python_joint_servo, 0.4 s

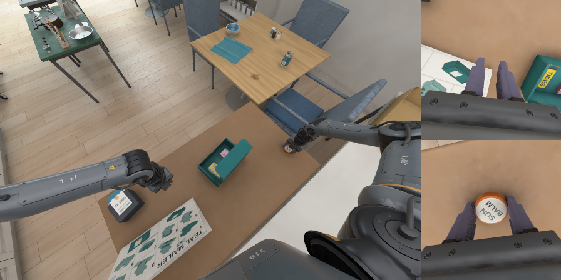R joints 56 75 -111 72 -36 6 -10, 297 -625 16, 0 0 -100, -98 -20 0, 52. L joints 98 24 -125 115 -58 -5 19, 383 120 191, 0 0 -100, 38 -92 0, 23. Torso joints 538. Base. Camera 215 -26 868, 38 -18 -91, -42 -91 0
right.servo_j([0.977, 1.313, -1.936, 1.262, -0.623, 0.108, -0.172])
right.gripper.move(0.052)
left.servo_j([1.717, 0.415, -2.179, 2.000, -1.014, -0.095, 0.337])
left.gripper.move(0.023)
torso.move(0.538)
base.move(0.000, 0.000, 0.000)

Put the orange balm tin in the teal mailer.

right.servo_j([1.015, 1.346, -1.917, 1.316, -0.676, 0.081, -0.174])
right.gripper.move(0.046)
left.servo_j([1.717, 0.414, -2.179, 1.998, -1.014, -0.095, 0.337])
